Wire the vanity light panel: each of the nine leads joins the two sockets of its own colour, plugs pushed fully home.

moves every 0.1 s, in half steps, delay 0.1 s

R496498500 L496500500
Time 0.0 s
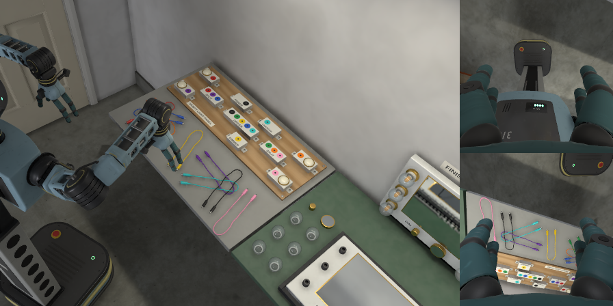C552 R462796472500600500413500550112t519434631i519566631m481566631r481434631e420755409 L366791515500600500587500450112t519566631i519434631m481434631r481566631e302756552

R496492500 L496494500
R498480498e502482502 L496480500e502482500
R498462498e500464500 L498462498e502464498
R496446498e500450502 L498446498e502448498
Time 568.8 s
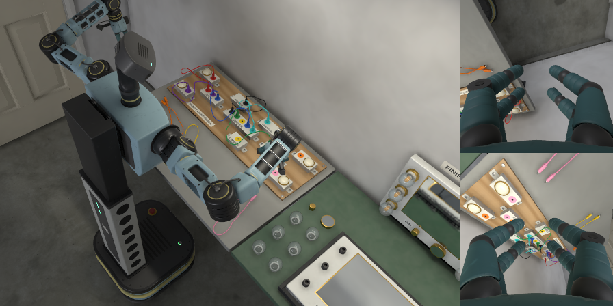C552 R558812493486588545401492487031t519476631i519524631m481524631r481476631e516767410 L400820652513599506461500592033t519525631i519475631m481475631r481524631e344788594

R472542712567554567500e583600547
R457530729565556583500
R441518737561558599500
R423508737553558615500e569620601
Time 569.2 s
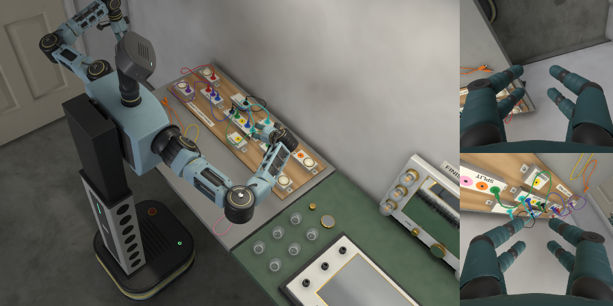C552 R553817527475561575410456505031t519476631i519524631m481524631r481476631e527781417 L400820652513599506461500592033t519525631i519475631m481475631r481524631e344788594

R405500731545554629500e557616617
R385494721534548640500
R368494708524542646500
R350496690512534648500
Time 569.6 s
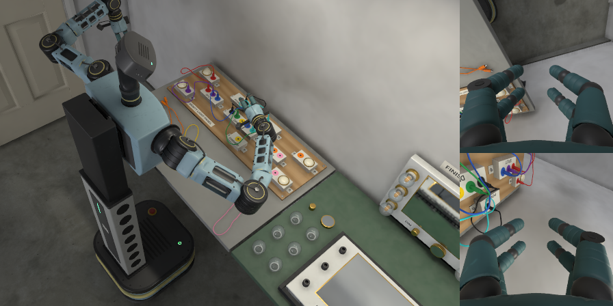C552 R537817567471517594469405508031t519476631i519524631m481524631r481476631e538801437 L400820652513599506461500592033t519525631i519475631m481475631r481524631e344788594

R334500668502526646500
R320504644494520640500e476576664
R309508616486516632500e460564660
R303510590481512620500e450548651
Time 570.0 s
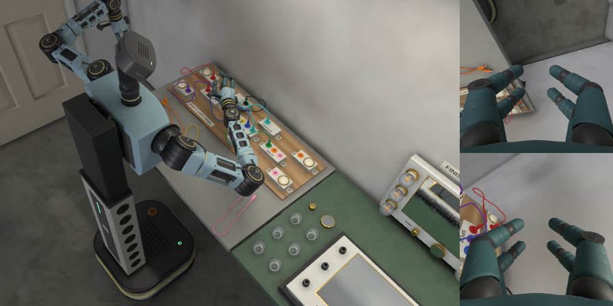C552 R509817596482496598552415506031t519476631i519524631m481524631r481476631e538817464 L400820652513599506461500592033t519525631i519475631m481475631r481524631e344788594

R305510562479508608500e442534639
R312510540477506594500e437520625
R328508520479506580500e435510611
R348508506479504566500e439504593
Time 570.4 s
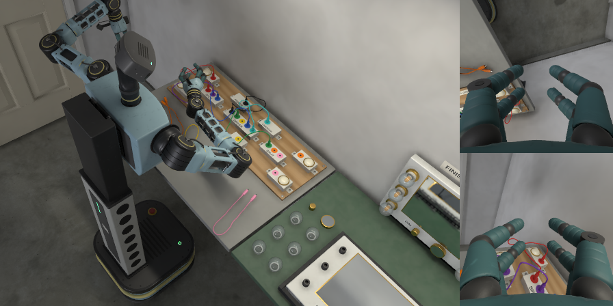C552 R477818608489499599592463510031t519476631i519524631m481524631r481476631e529824488 L400820652513599506461500592033t519525631i519475631m481475631r481524631e344788594

R372506495483504552500e445500577
R400504489484502540500e455496559
R428502489488502528500e466496542
R456500491492502518500e478496526
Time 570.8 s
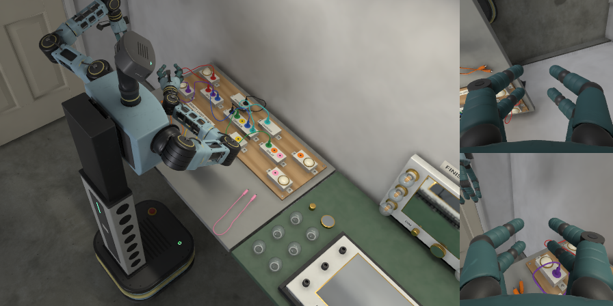C552 R455820608491506599599494509031t519476631i519524631m481524631r481476631e519825502 L400820652513599506461500592033t519525631i519475631m481475631r481524631e344788594

R478498492
hold
hold
R500500498
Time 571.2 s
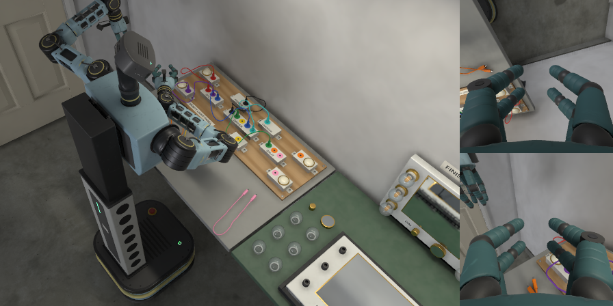C552 R451820607491508599600500509031t519476631i519524631m481524631r481476631e516824506 L400820652513599506461500592033t519525631i519475631m481475631r481524631e344788594

hold
Rt500504500i500495500m500495500r500504500
R500504496498496500500
R500514494494494498500t500504500i500495500e504504492
R502530494486488498500t500503500i500497500m500497500r500504500e506508486
R502546492480482496500t500506498i500490497m500491497r500509497e508512480
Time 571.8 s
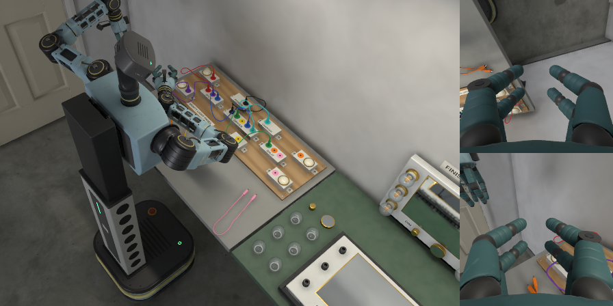C552 R451821607490510599599500510023t519480631i519520631m481520631r481479631e517824505 L400820652513599506461500592033t519525631i519475631m481475631r481524631e344788594

R504566492478478496500t500501500i500499500m500499500r500502500e510516474
R506580492478478496500t500506499i500490497m500490497r500509498e508518470
R506590492482478496500t500497501i500503501m500502501r500497501e506518472
R506596494488480498500t500498501m500503501r500498501e504514476
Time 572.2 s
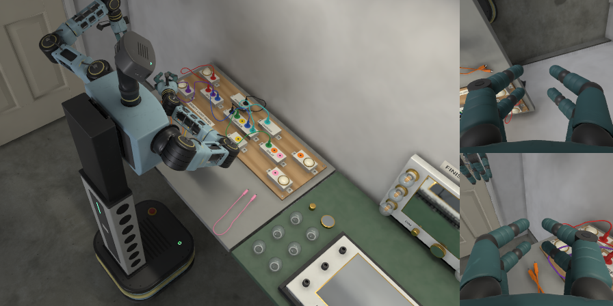C552 R451832606479522595598500521015t519484630i519514630m481515630r481484630e518827501 L400820652513599506461500592033t519525631i519475631m481475631r481524631e344788594

R504598494494482498500r500496502
R504598494498484500500
R502588496502486500500e476538472
R500574496502490500500
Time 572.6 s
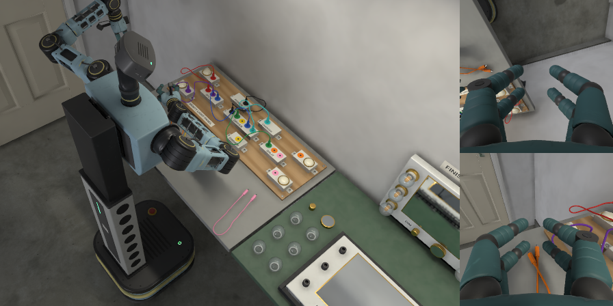C552 R452849606469527591595500532019t519482631i519517631m481517631r481483631e518831496 L400820652513599506461500592033t519525631i519475631m481475631r481524631e344788594

R500552496502492500500
R500534496
R500518496
hold
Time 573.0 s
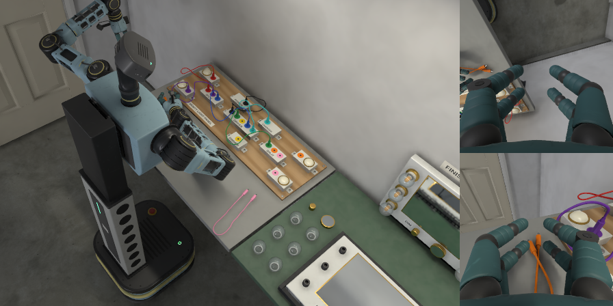C552 R452859605464526590593500537019t519482631i519517631m481517631r481482631e514836493 L400820652513599506461500592033t519525631i519475631m481475631r481524631e344788594

hold
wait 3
R502498496
hold
R502498496
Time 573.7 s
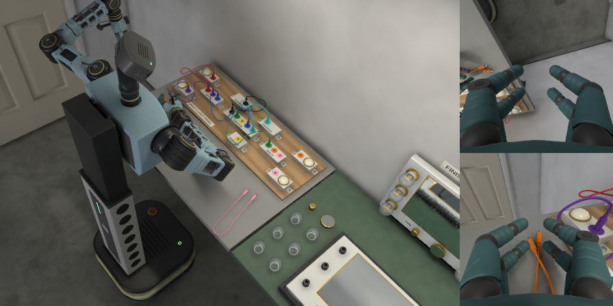C552 R452860605464526590593500537019t519482631i519517631m481517631r481482631e514836492 L400820652513599506461500592033t519525631i519475631m481475631r481524631e344788594

hold
hold
R492502504t500497500i500504500m500504500r500497500
R482504510500502500500
R468508518498504500500
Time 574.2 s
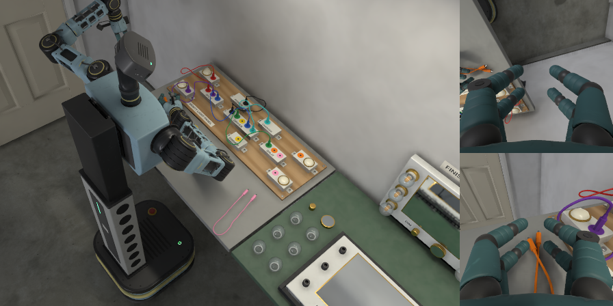C552 R452861606464526590593500537022t519481631i519519631m481519631r481481631e514836492 L400820652513599506461500592033t519525631i519475631m481475631r481524631e344788594

R462512522496504498500
R460518526496504498500
R462520524496504498500
R472522518
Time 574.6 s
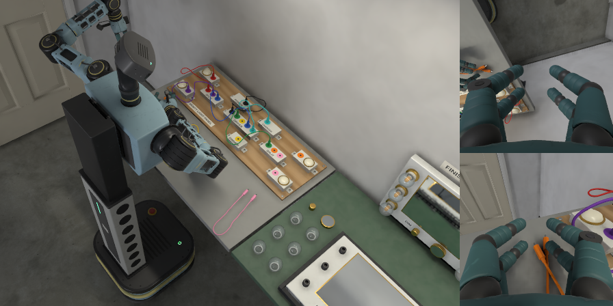C552 R446863610466528590594500535026t519479631i519521631m481521631r481479631e507838496 L400820652513599506461500592033t519525631i519475631m481475631r481524631e344788594

R482520510
R492518504
R496516500
R496510498
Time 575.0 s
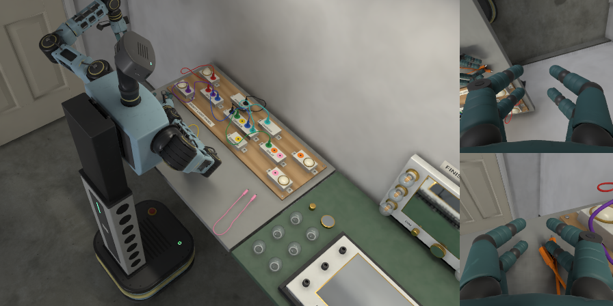C552 R443867612467529590594500534026t519479631i519521631m481521631r481479631e501840498 L400820652513599506461500592033t519525631i519475631m481475631r481524631e344788594

R496506496
R494504494
R492502490
R488504486500498500500e498500498
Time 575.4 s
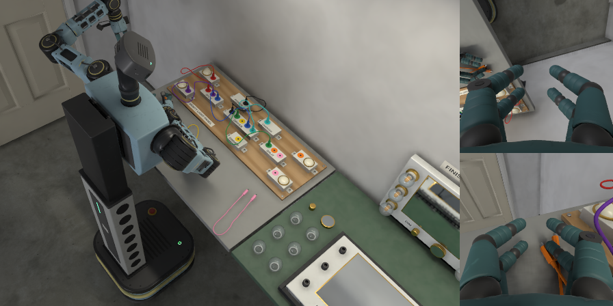C552 R442868612467529590594500534026t519479631i519521631m481522631r481479631e500840498 L400820652513599506461500592033t519525631i519475631m481475631r481524631e344788594

R484506482500496500500e500500498
R478508476500494500500m500499500e502502496
R474510468500490500500m500497500
R470510462498486500500m500496500
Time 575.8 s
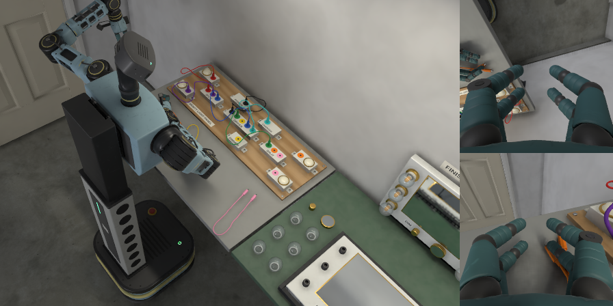C552 R439868609465529589593499537026t519479631i519521631m481524631r481479631e500840497 L400820652513599506461500592033t519525631i519475631m481475631r481524631e344788594

R472510460498480502500
R482506464496480502500m500493499
R492486474500478502500m500498500
R508470472500476502500
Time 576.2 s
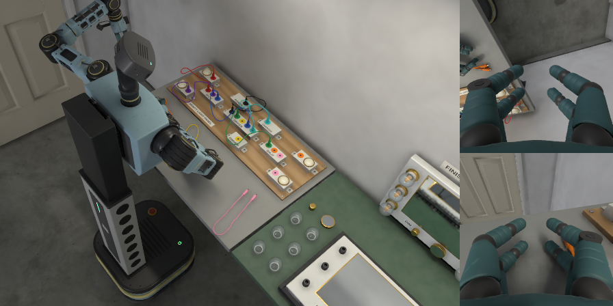C552 R434869603455529584588499547026t519479631i519521631m481520631r481479631e505839497 L400820652513599505461500592033t519525631i519475631m481475631r481524631e344788594

R518462470500472502500m500501500 L500496494500500500500
R520466476500476500500 L500498496
R514478484500484500500
hold
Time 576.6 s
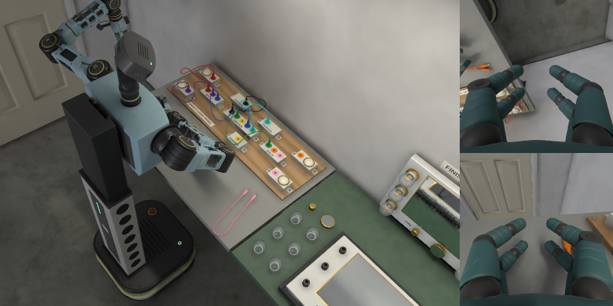C552 R436864599444529578581500558026t519479631i519521631m481521631r481479631e514831499 L400820652513599505461500592033t519525631i519475631m481475631r481524631e344788594

R502496496
R500498498500498500500
R502498498
hold
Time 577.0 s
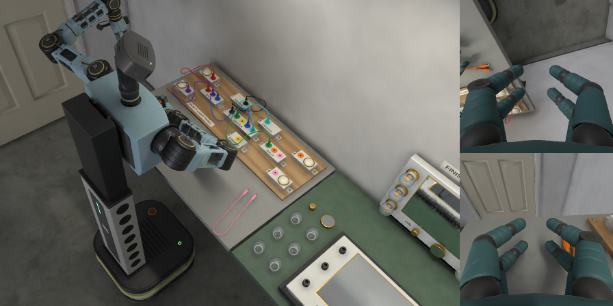C552 R437863599443529577580500560026t519479631i519521631m481521631r481479631e517829500 L400820652513599505461500592033t519525631i519475631m481475631r481524631e344788594

hold
R510498502
R522496508500498500500
R536496516
